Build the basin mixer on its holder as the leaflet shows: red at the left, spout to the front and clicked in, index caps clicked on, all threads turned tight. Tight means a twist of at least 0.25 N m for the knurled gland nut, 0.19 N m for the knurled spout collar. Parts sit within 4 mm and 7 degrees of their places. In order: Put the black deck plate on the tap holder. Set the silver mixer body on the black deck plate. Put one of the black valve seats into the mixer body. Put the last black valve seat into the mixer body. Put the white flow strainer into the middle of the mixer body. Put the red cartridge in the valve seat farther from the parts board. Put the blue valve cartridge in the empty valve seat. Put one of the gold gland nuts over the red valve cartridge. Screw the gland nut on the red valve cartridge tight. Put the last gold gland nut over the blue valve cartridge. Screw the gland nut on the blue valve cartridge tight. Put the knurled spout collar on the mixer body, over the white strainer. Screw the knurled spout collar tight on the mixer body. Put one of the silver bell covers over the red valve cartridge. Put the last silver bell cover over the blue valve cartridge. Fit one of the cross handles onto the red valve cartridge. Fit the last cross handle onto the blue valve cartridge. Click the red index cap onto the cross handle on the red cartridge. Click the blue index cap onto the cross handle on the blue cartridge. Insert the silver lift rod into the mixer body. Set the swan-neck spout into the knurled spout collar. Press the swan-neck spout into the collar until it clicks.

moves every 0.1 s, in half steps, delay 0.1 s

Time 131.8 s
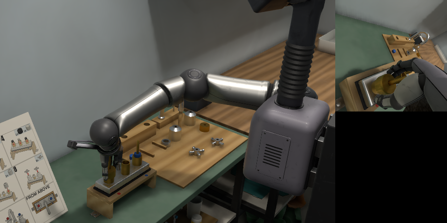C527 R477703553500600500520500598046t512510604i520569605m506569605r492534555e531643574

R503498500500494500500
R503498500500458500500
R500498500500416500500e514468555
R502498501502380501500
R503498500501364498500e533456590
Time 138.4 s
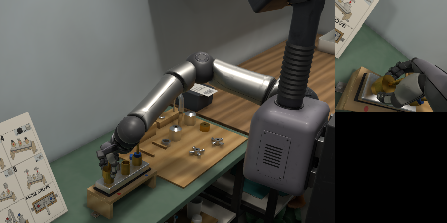C527 R477704554500600500457500590030t512517604i520560605m505561605r492534550e535636587

R504498498500600500500t501505500i500498500m501498500r500500501
R504498498500558500500t500499500i500501500m501501500
Rt500498500i500502500m500502500
Rt500497500i500503500m500503500
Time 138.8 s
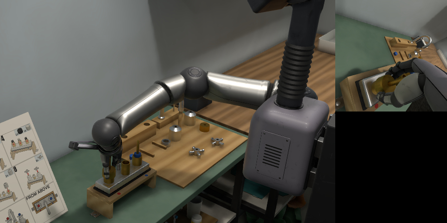C527 R477703554500600500516500599032t511516605i520561605m505562606r492534550e531642575

R503498497500502500500t500496500i500504500m500504500
Rt501494500i500506500m500506500r500500502
Rr500500504
Rt501497500r500500504
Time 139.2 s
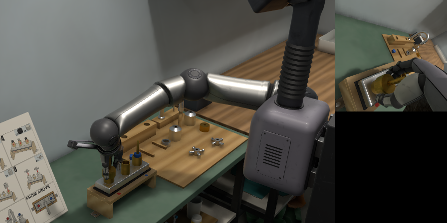C527 R477703553500600500520500598041t511512605i520566605m505566605r492534550e531643574

Rr500500503
hold
Rr500500501
R500498500500492500500
R500498500500458500500e508488532
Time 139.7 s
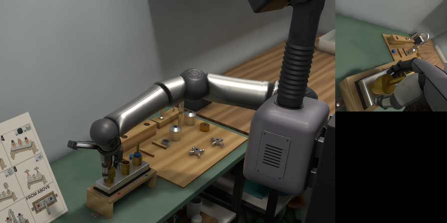C527 R477703553500600500520500598047t512509605i520569605m505569605r492534555e531643574

R500498500500416500500
R503498500500382500500e524460581
R503498500500364500500
R504498498501358498500e540460597
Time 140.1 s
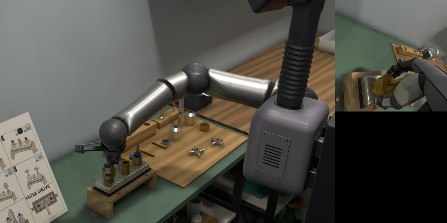C527 R476703554500600500486500599047t512509605i520569605m505569605r492534555e533639581

R504498498501356498500
R504498498500356500500e553478600
R504498498500356500500t500504500i500496500m500496500
R504498498500358500500t500505500i500495500m500495500
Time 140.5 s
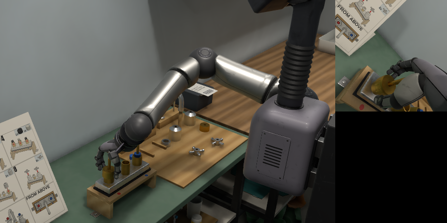C527 R477703554500600500421500562047t512509605i520569605m505569605r492534555e539633596

R503498500500364500500t500505500i500495500m500495500e553500574
R500498500499400502500t500505500i500495500m500495500
Rt500504500i500495500m500495500
R498498499t500504500i500495500m501500500
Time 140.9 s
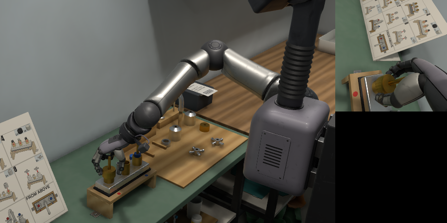C527 R477703554501600501400501494037t513514605i520564605m505564605r492534555e547632608

Rt500501500i500501500
R503498497500498500500t500506499i499497500m500496499
R501498498500506500500t501514497i499494499m499492498r500500498
R501500498500542500500t502519495i499490498m499489497
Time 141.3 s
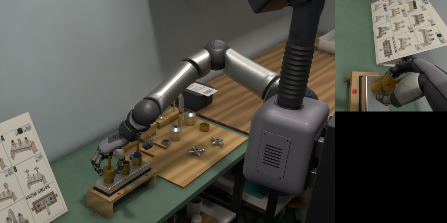C527 R477703554500600500401500483034t512516605i520563606m506563605r492534555e549633609

R501500498500586500500r500500497e469500462
R500498497502620501500t502518496i499489498m500489497
R498498499502636501500r500500498
R500498500502642501500t501518496r500500498e443514411
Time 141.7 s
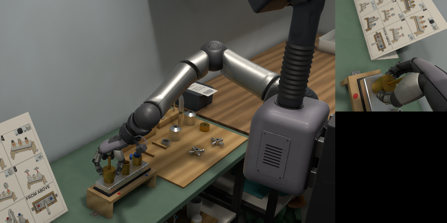C527 R477703553501600500401501517031t513518604i520561605m505562605r492534552e545633605

R501498498502644501500r500500498
R503498500502644501500e450536403
R503498500502644501500t502519495i499491498r500500498
R504498498502644501500
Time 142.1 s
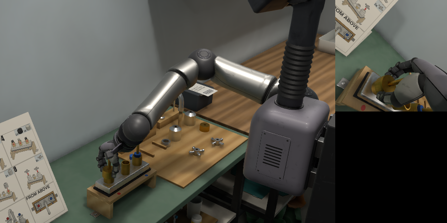C527 R477703554500600500441501580030t512517605i520560605m505561605r492534550e536635591

R504498498502636501500t502515497i499494499m500493498e468550405
R504498498502600501500t501505499i499498499m500498499r500500501
R504498498500558500500t500499500i500501500m500501500
Rt500497500i500502500m500502500
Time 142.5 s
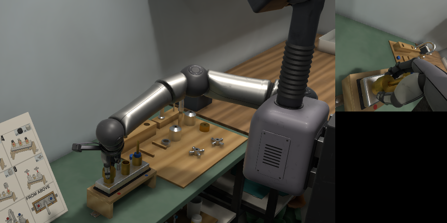C527 R476703554500600500509500600031t512517604i521561606m506562605r492534549e531642577

Rt500497500i500503500m500503500
Rt500496500i500504500m500504500
Rt500494500i499507500m500506500r500500503
Rt501495500r500500504
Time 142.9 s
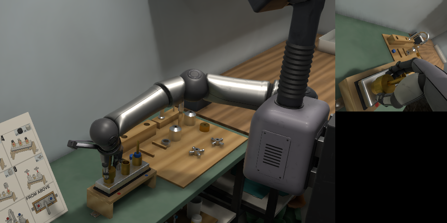C527 R477703554500600500520500598038t512514604i521564606m506565605r492534550e531644575

Rt501497500r500500504
Ri500501500r500500503
hold
hold
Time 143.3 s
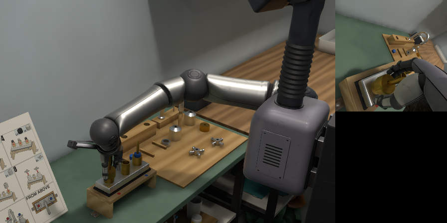C527 R477703554500600500520500598047t512509605i520569606m506569605r492534555e531644575

R501498498502456501500
R501498498502412501500e515468558
R503498500500372500500
R504498501501358498500e536454599
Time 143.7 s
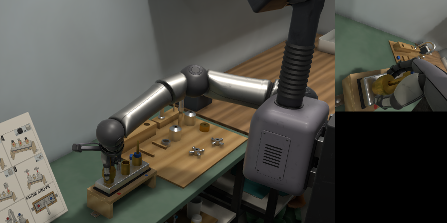C527 R476703553499600500494500600048t513509605i520569606m506569605r492534555e532641578

R503498500501352498500
R503498497501352498500e551468603
R503498497500352500500
R504498498500352500500t500505500i500496500m500495500
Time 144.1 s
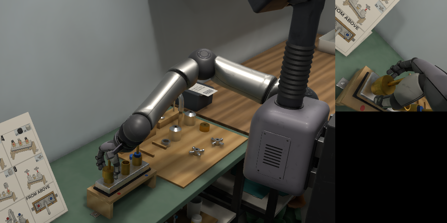C527 R477704554500600500425500566048t513509605i520569606m506569605r492534555e537634593

R504498498500350500500e562496591
R503498500500358500500t500505500i500495500m500495500
R500496500499396502500t500504500i500495500m500494500
R497496500497440503500t500504500i500494500m500497500
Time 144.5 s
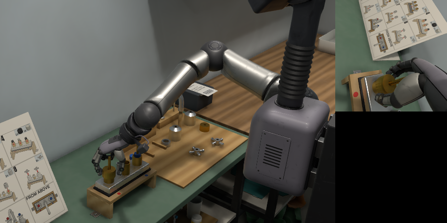C527 R477704554501600501400501493038t513514605i520565606m506565606r492534555e546633607

Rt500504500i500499500m500500499
Rt500504500
R501498498500498500500t500504499i500496499m500497499
R501500498500506500500t501511498i499492499m499492499r500500498
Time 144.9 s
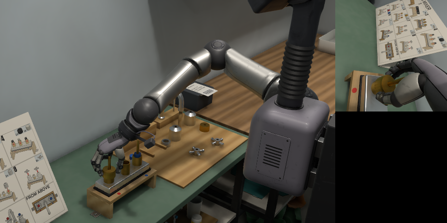C527 R477703554500600500403500476034t513516605i520563606m506564605r492534555e549633610

R501500498500536500500t501518496i499489498m499489498
R501500498500570500500t501519495i499489498m499490497r500500497
R501500498500598500500t502521494i499489497m500489497e465500457
R501498498502604501500t502521494i498488497m500488497r500500498
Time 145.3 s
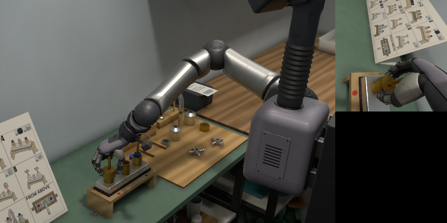C527 R477703554500600500400500496030t512518604i521560605m505562605r492534553e548633609

R501498498502580501500t503522494m500487496r500500498
R501498498502548501500i498488497r500500498
Rr500500498
hold
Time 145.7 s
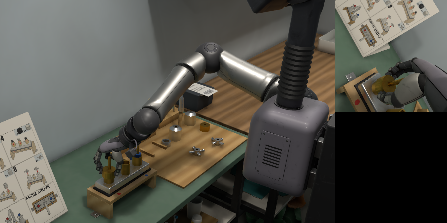C527 R477703553500600500407499536030t511518604i520560605m506562605r492534550e543633602

Rt505522493r500501498
hold
R503498500500504500500
R503498500500528500500r499501499
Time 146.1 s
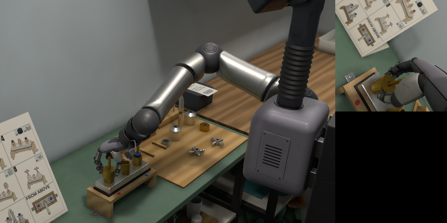C527 R477703553500600500407499538030t511518604i521560605m506562605r492535548e542633601

R503498500500554500500e478508467
R503498500500576500500
R501498498500582500500
R503498500500562500500
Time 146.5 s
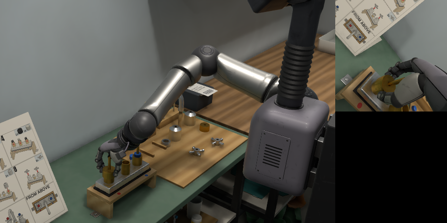C527 R477703553500600500421500561030t511518604i521560605m506562605r491536547e540633597

R503498500500538500500t507522494r500501499
hold
hold
Rt510522494
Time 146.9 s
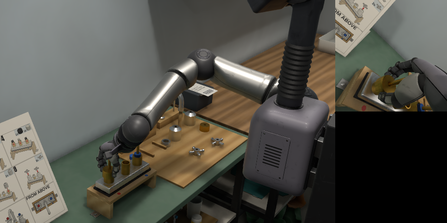C527 R477703553500600500436500577029t509518604i521559605m506562605r491537547e537634592

hold
R503498500500506500500
R503498500500532500500e489514481
R503498500500560500500
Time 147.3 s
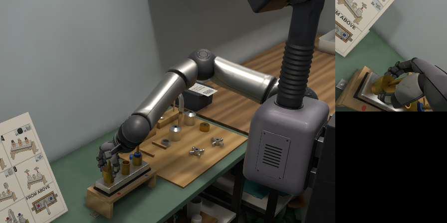C527 R477703554499600500437500578029t510518604i521559605m506562605r491537547e537634592

R503498500500560500500t510523493
R504498498
hold
Rt513523493i496488497m499486495
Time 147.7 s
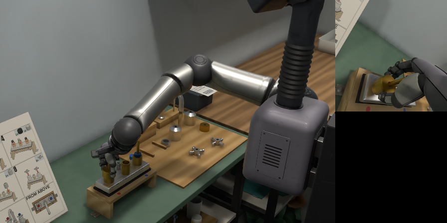C527 R476703554500600500459499591029t509518604i522559605m506562605r491537547e535637587

hold
hold
Rt507512498i498494499m499493498
Rt499500500i501500500m500499500
Rt500498500i500501500m500501500
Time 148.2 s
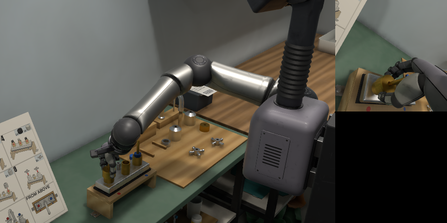C527 R477703554499600500460499592030t509518604i522560605m506562605r491537547e534637586

Rt500497500i500503500m500502500
Rt501496500i499503500m500503500
Rt501492500i499508500m500508500r500499502
Rt502494500i498508499m500506499r500498505
